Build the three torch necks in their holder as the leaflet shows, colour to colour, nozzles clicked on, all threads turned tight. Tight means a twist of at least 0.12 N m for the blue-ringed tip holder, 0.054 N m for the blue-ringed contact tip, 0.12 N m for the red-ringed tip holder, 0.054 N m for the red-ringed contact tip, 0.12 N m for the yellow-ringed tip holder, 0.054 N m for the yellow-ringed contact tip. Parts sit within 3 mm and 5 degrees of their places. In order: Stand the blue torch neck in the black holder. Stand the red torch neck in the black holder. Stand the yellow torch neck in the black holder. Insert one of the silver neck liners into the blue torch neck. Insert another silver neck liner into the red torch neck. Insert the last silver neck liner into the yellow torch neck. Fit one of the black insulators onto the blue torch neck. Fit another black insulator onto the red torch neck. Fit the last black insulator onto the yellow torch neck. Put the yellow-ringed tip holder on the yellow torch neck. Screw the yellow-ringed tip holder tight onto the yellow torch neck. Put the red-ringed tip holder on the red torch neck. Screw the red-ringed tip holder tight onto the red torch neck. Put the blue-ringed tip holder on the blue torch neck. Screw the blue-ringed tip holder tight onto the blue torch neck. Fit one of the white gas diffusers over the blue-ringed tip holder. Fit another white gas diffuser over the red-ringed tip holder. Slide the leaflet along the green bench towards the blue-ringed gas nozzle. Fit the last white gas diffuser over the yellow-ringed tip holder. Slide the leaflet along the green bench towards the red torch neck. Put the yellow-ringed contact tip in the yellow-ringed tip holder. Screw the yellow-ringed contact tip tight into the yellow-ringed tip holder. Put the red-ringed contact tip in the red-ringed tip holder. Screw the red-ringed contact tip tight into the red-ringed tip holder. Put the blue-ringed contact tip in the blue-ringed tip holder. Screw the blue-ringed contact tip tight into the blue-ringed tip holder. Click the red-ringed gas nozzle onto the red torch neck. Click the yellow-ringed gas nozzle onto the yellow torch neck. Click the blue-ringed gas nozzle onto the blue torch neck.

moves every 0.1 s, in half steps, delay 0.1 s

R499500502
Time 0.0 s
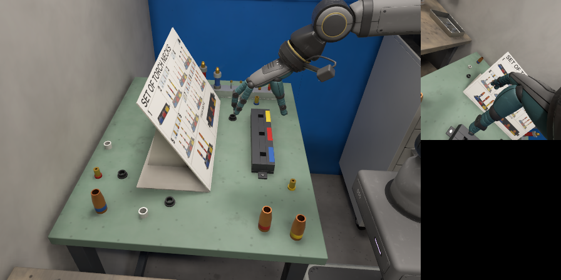C540 R523593393500600500400500508081t513490603i518589604m503590605e626545380

R504498509
R525496534502498496500
R559490571505492496500
R597486607505486496500
R626484621502480496500
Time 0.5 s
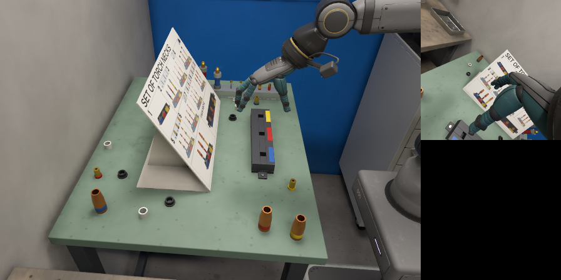C540 R531592402502600502400502505081t513490603i518589604m503590605e631545380

R630490612497476501500e576516512
R613496584496476503500
R574500552496482503500
R537500525
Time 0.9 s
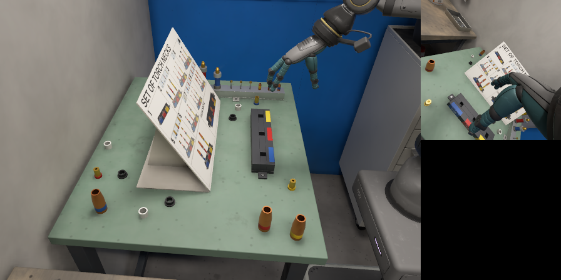C540 R549590416500600501400500493081t513490603i518589604m503590605e643548382

hold
hold
hold
hold
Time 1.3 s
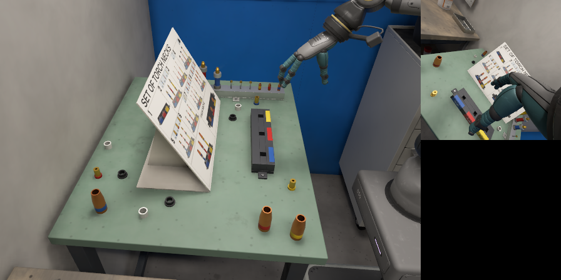C540 R552590418500600500400500491081t513490603i518589604m503590605e643548382

hold
R497500501
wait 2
R497498501
R497486501e500484500
R497468501e500466500
R497448501e500450500
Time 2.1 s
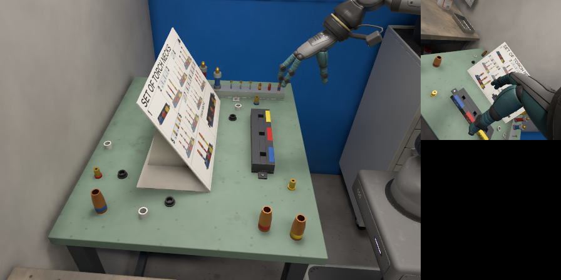C540 R551587418500600500400500491081t513490603i518589604m503590605e643546382

R499438502e500444500
R499436502e500444500
R500444500e500446500
R497460501e502452501
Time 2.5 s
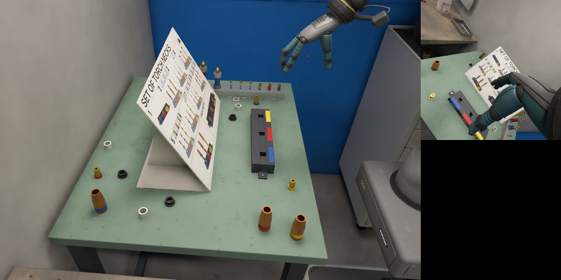C540 R551577418500600500400500491081t513490603i518589604m503590605e643537382

Re502470501
hold
hold
hold
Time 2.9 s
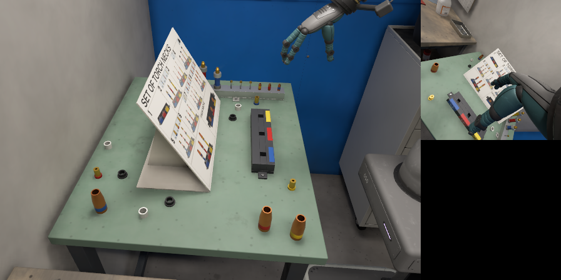C540 R551576418500600500400500491081t513490603i518589604m503590605e643533382

hold
B500493500
B501481500
B502466501
B504453501
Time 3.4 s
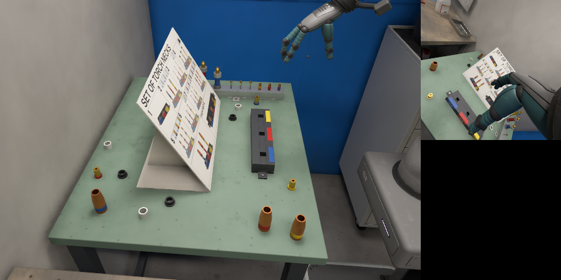C540 R551575427500600501400500491081t513490603i518589604m503590605e643533389

B504443501
R498500504 B504437501
B504437501
B504440501
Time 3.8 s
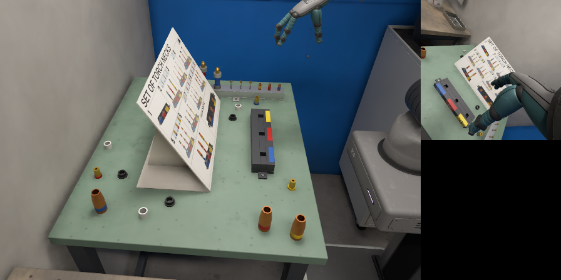C540 R552575452500600500400500490081t513490603i518589604m503590605e644533413

B503447500
B503458500
B502472500
R498500495500500500500
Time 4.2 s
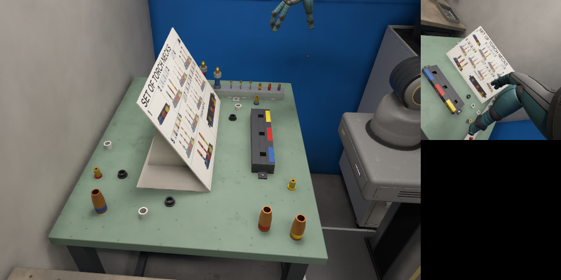C540 R552576468500600500400500490081t513490603i518589604m503590605e644533431

hold
hold
hold
R498500504
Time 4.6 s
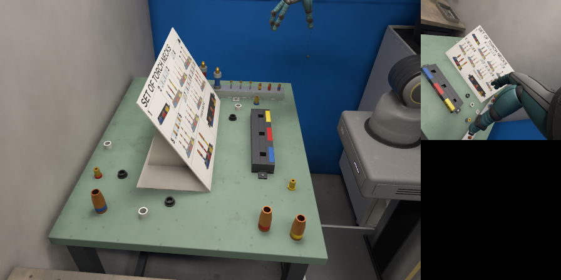C540 R552576467500600500400500490081t513490603i518589604m503590605e644533431

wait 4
Ri501500500m501500500
Ri502500500
Rm502500500
hold
hold
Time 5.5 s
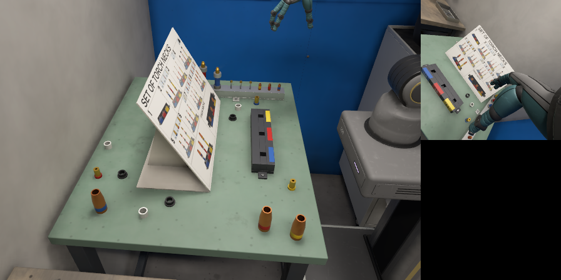C540 R552575467500600500400500490081t513490603i520589604m505590605e644533431

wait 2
R483498514500510500500t500502501i500495501m500497500
R464500528500522500500t500508501i500489501m500492500
R437508548500544500500t500512501i500486501m500488500
R418522562500562500500t500512501i500488500m500488500
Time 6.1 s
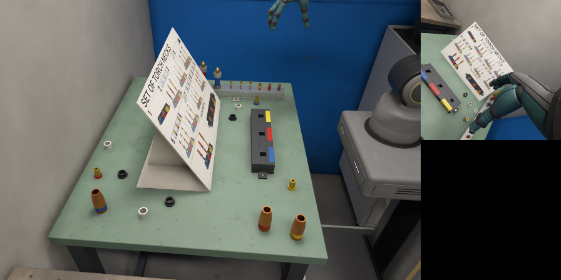C540 R546576472501600500400501505068t513497604i520576606m505580605e639532431

R405536574500578500500i500489500m500488500
R397546581502586501500t500505499i500491500m500488500
R393556583502592501500t500503498i500496500m500495500
R392562585501592503500t500507499i500497500m500495500
